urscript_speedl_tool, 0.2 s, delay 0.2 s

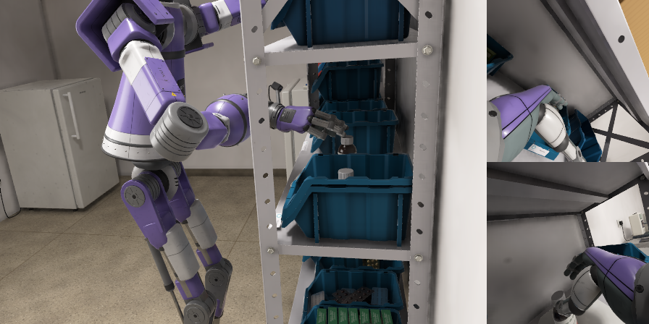R 198 278 1027, 86 51 1, 21 -33 -92, 50, tips 15 14 124, 23 79 125, 6 80 126, -10 40 65. L 104 -134 1113, -8 13 -99, -100 -5 7, 96, tips 15 12 123, 21 -106 124, 4 -106 125, -13 -107 122. Camera 408, -3 31 95, 100 9 0

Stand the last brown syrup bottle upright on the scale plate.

speedl(in_tool([-0.071, 0.179, -0.085, 0.15, -0.07, -0.11]), a=5) # right
rq_move(122) # right
set_thumb([0.000, 0.000, 0.000]) # right
set_index([0.000, 0.000, 0.000]) # right
set_middle([0.000, 0.000, 0.000]) # right
set_ring([0.000, 0.000, 0.000]) # right
speedl(in_tool([0.000, 0.000, 0.000, 0.00, 0.00, 0.00]), a=5) # left
rq_move(0) # left
set_thumb([0.000, 0.000, 0.000]) # left
set_index([0.000, 0.000, 0.000]) # left
set_middle([0.000, 0.000, 0.000]) # left
set_ring([0.000, 0.000, 0.000]) # left
